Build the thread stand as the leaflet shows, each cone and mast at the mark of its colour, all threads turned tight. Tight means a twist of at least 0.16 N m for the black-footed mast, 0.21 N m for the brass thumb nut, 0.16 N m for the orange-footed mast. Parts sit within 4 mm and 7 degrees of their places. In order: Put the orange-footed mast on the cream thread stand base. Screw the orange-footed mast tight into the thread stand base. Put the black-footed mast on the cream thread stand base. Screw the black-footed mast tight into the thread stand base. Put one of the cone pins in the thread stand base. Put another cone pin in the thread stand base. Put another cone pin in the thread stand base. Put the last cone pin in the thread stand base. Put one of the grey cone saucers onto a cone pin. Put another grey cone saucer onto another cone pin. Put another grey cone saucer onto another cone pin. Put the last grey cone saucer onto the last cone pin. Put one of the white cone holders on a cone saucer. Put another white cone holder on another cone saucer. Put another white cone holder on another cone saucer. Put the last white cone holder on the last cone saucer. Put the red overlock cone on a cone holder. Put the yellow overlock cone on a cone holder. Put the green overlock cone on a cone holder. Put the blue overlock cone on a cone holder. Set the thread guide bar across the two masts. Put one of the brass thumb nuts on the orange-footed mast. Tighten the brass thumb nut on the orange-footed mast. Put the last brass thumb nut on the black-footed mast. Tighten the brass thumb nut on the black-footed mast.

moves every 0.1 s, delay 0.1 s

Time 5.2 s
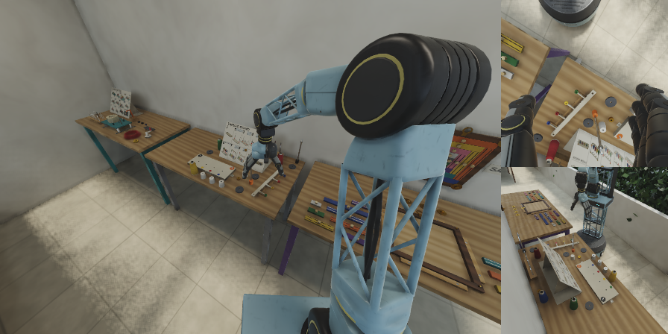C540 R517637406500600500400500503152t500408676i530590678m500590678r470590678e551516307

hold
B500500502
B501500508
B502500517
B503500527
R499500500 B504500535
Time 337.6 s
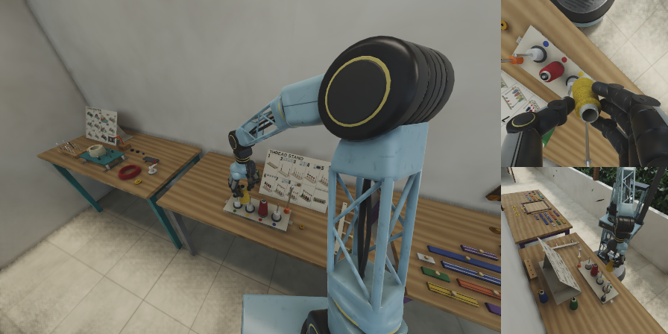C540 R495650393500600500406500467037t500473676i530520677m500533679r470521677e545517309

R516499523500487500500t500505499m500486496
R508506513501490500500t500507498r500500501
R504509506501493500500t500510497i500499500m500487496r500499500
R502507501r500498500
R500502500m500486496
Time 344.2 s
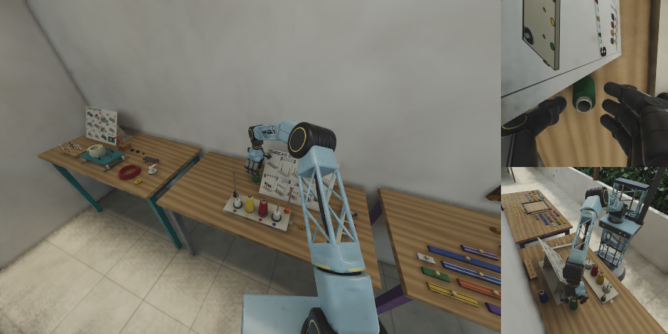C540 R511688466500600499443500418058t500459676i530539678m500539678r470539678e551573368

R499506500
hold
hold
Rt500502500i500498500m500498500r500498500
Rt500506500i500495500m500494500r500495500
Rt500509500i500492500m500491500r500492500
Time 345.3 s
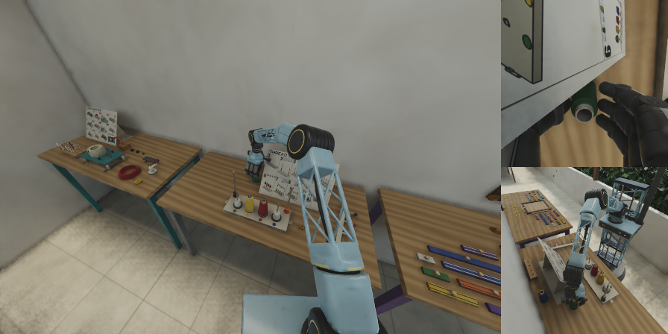C540 R511690466500600500443500418041t500467676i530531678m500531678r470532678e551574368

Rt500510497i500495499m500494498r500495499
Rt500509498i500496500m500491498r500496500
Ri500497500m500489498r500497500
Rm500488498
Ri500498500r500498500
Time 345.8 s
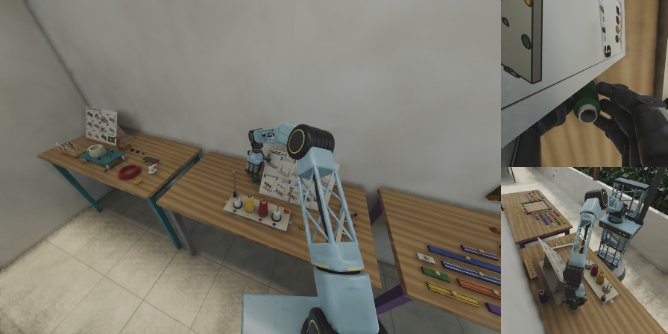C540 R511690466500600500443500418038t500472675i530525677m500533678r470525677e551574368

R500499500t500511497i500497499m500486497r500497499
R500492500t500520493i500493498m500482495r500492498
R501481500t500524491i500491497m500479494r500491497
R501463499i500492498m500477494r500492498
R500449499t500520493m500474493
R499443494t500515495i500499500m500477494r500499500
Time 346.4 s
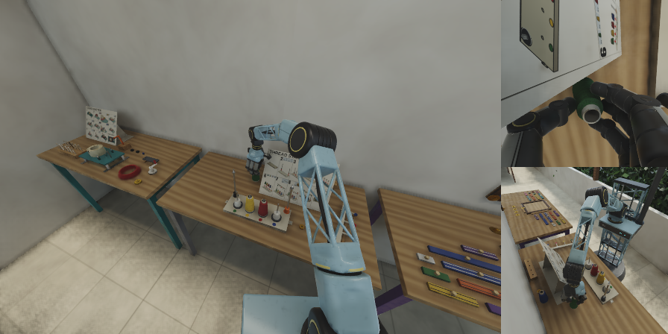C540 R511682466500600500443500418036t500477674i530516674m500536679r470516674e551570366

R499445488500501499500t500511497i500502501m500478495r500502501
R498454475500503499500t500507498i500504502m500480496r500505502
R496464462499506500500t500505499i500505502m500482496r500506502
R495476451499507500500t500504499i500505502m500484496r500505502
R492485445499507500500t500503499i500505501m500485496r500504501
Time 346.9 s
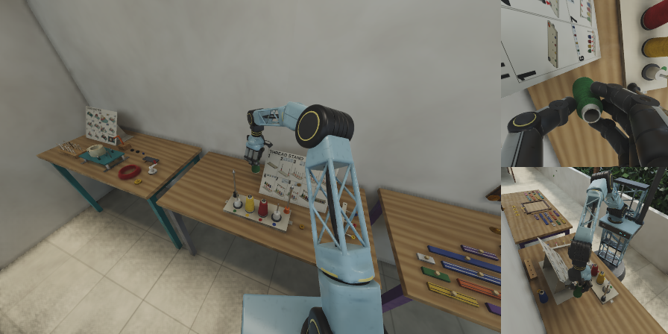C540 R510656456500600501439501421037t500475675i530518676m500535680r470518676e553551354

R485490443499507500500t500503499m500487497r500503501
R478491445499508500500m500487497
R470492449499508500500t500507498i500499500m500484496r500501500
R464492453499507500500t500511497i500498500m500483496r500498500
R462492459499507500500t500512496i500497499r500497499
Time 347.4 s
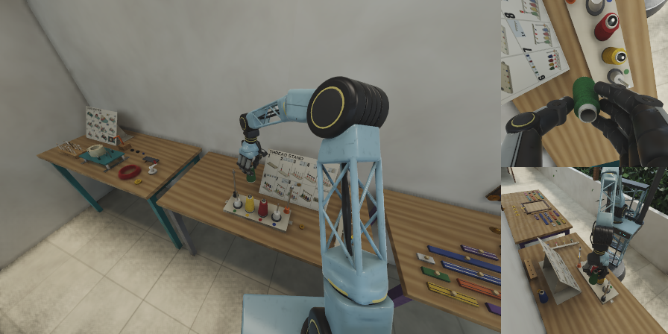C540 R501650427500600501429501430038t500472676i530523677m500533679r470523677e550532334

R464494465499506500500
R470499473499505500500t500511497m500484496
R479504481499505501500t500510497m500484496
R489509490
R495510496499502500500t500509498i500501501r500501501
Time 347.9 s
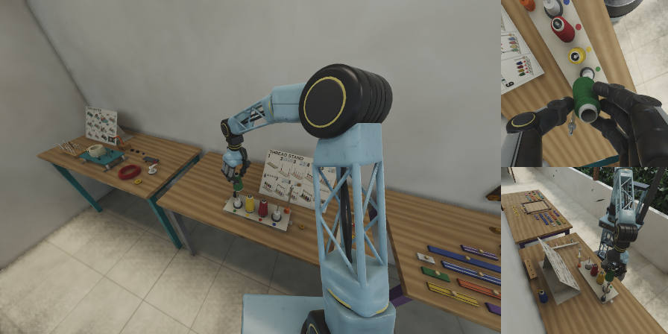C540 R483649409500600500421500439037t500473676i530520676m500533679r470520676e543526325

R499507499
hold
Rt500508498m500486497
Rt500507498i500501500m500487497r500501500
R500501500t500505498m500488497r500502500
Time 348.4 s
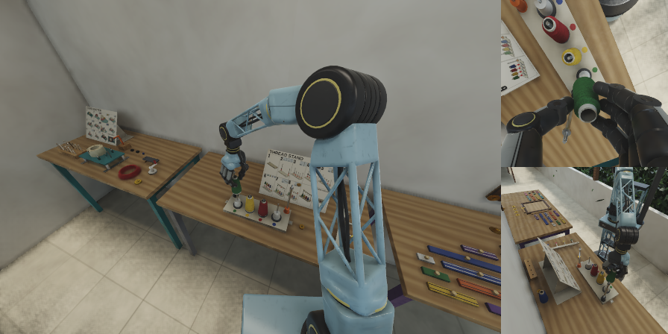C540 R482652409500600500420500440038t500472676i530521677m500533679r470521677e542527326

R500507501t500505499i500502500e496501502
R501516502t500505499
R500530502t500508498i500499500m500485496r500499500
R501539501t500510497m500485496
R500537500
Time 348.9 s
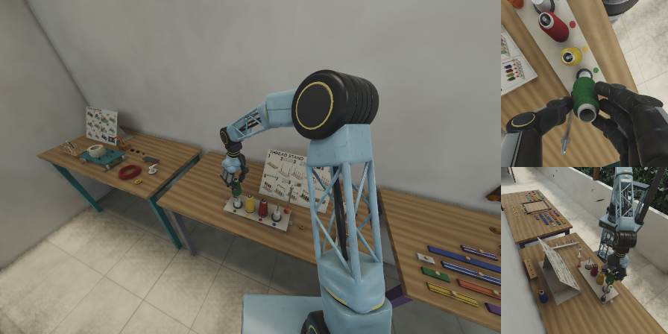C540 R483659409500600499420500440038t500471676i530523677m500532679r470523677e540529329

R500529500
R501524500t500509498m500486497
R501522500
R500521500t500508498m500487497
R500519499t500507498i500501500
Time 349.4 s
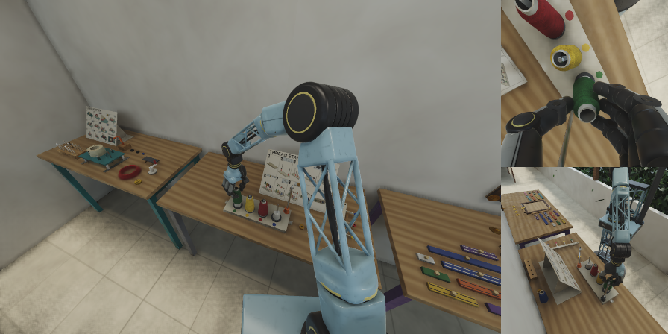C540 R483676409501600499420500440038t500472676i530521677m500532679r470522677e538535337

R500516499t500506498m500488497r500501500
R500512500
Ri500501500
R500502500t500507498m500487497
Rt500511497i500499500m500486497r500499500
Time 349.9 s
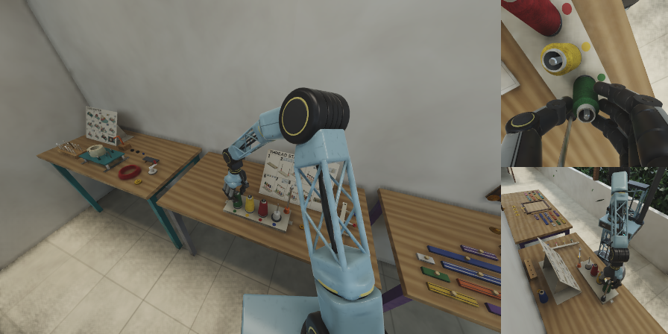C540 R483683410500600500420500440038t500471676i530522677m500532679r470522677e537538340

Rt500512496i500498499m500485496r500498499
Rt500510498i500498500m500489498
Rt500503499i500501500m500496499r500501500
Rt500499500m500500501
Rt500499500i500502500m500501500r500502501
Rt500499500i500502500r500502500
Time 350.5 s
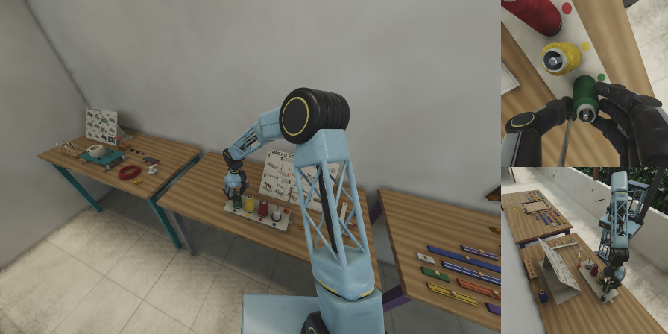C540 R483683410500600500420500440039t500470676i530522677m500532679r470522677e537538340

Rt500499500i500502500m500501499r500503500
Rt500497500i500504500m500503500r500504500
Rt500493500i500509501m500507500r500509501
Rt500489500i500513501m500508500r500512501
Rt500492500i500511501r500511501
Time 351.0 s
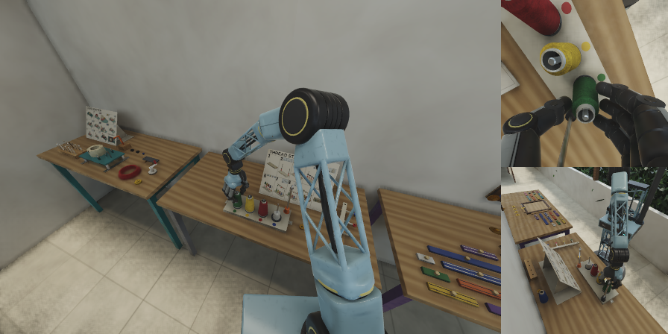C540 R483683409500600500420500440046t500466676i530527677m500536679r470527677e537539340

Rm500502499
Rt500499499m500499499
R500498500i500502500m500497500r500502500
R500490500
R500479499
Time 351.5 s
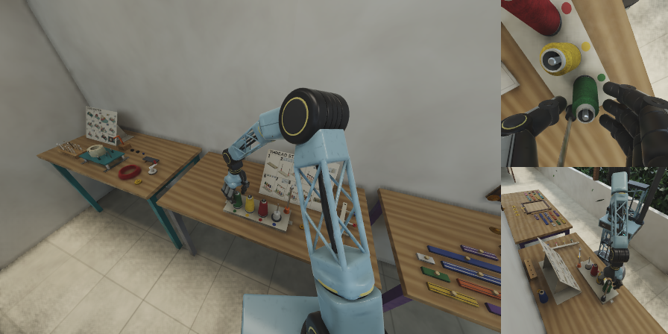C540 R483683409500600500420500440058t500459676i530538678m500540678r470538678e537538340

R500463499
R501450500t500499500i500501500m500501500r500501500
R503442503
R507441506500500500500
R514444512
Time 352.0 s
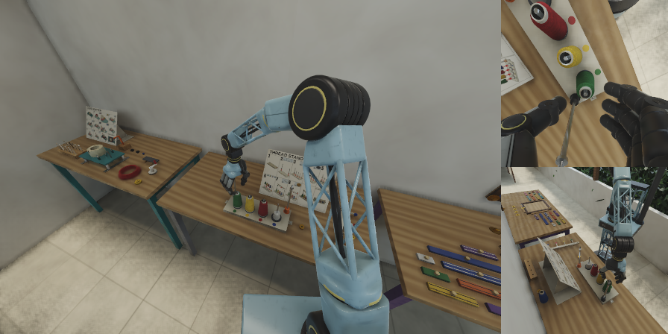C540 R483662410500600500420500440057t500459675i530539678m500539678r470539678e541530331

R522448520
R531458528500503501500
R538468534500507502500
R543480538500508502500
R545489541500508502500
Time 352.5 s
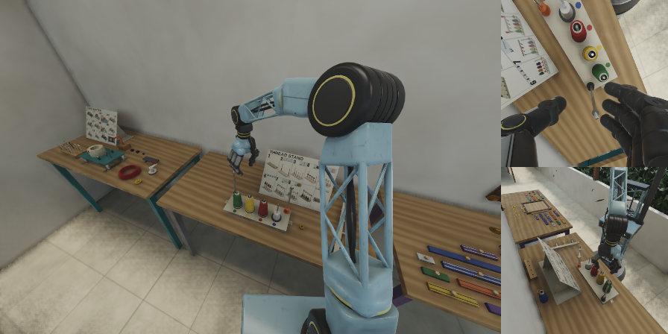C540 R498635424498600501416499445058t500459675i530539678m500539678r470539678e550526327

R546496542501509502500
R547498542501509502500
R547498541502508502500
R546499541502508502500
R546499540502508502500
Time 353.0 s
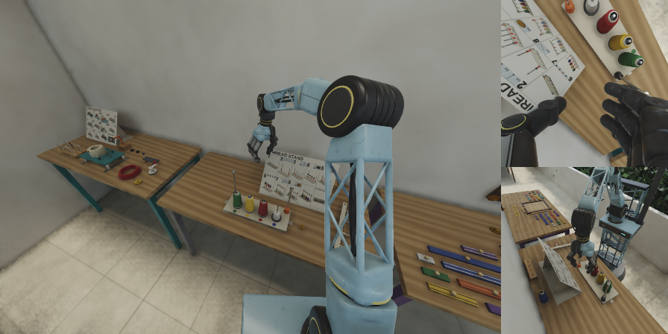C540 R521633444495600502410496457058t500459675i530539678m500539678r470539678e557533335

R546499541502508502500
R546499541502508502500
R546499541502509502500
R545499540502509502500
R544499539502508501500
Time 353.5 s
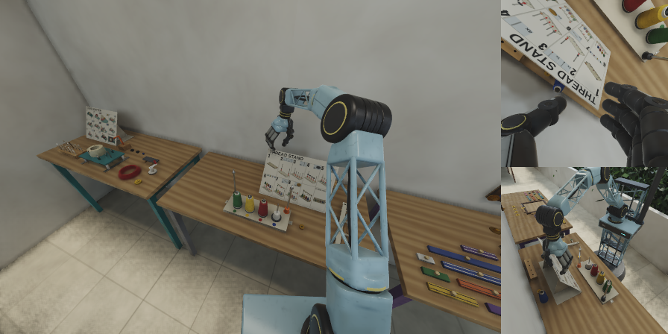C540 R545633466491599506404493472058t500459675i530539678m500539678r470539678e566546348

R539500535502507501500
R531503528502506501500
R520513518502505501500
R511524510502505501500
R505533505502504500500
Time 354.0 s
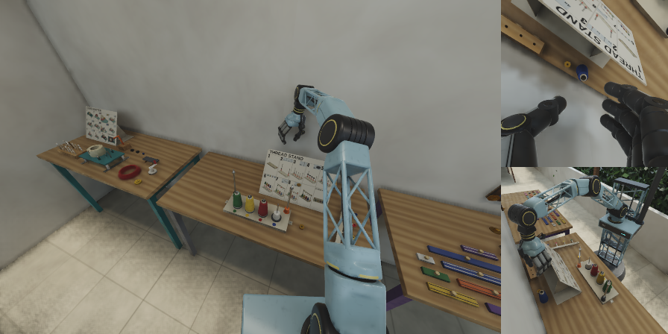C540 R564636483489599509402491485058t500459675i530539678m500539678r470539678e572564361

R503538501
R503539499
R504538500500498499500
R504534500499496499500
R503529499498495500500
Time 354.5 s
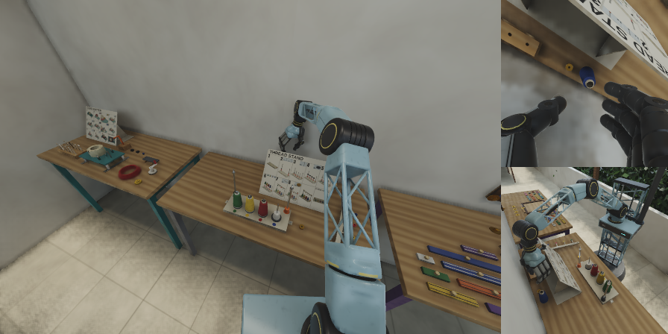C540 R566654484490599510401491486058t500459675i530539678m500539678r470539678e574566362

R503521498499495500500
R502513498499495500500
R500506498
hold
hold
